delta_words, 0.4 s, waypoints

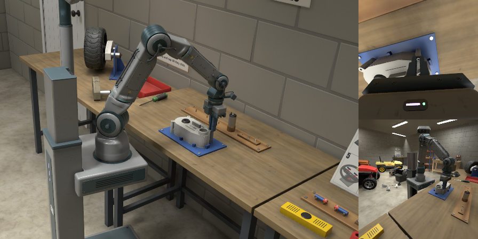R 205 806 1674, -1 100 0, 50 1 -87, 7. Base. Camera 888, 3 42 91, 100 -7 0

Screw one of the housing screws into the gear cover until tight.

R right 2 down 2 cw 51 close 7 B500500500
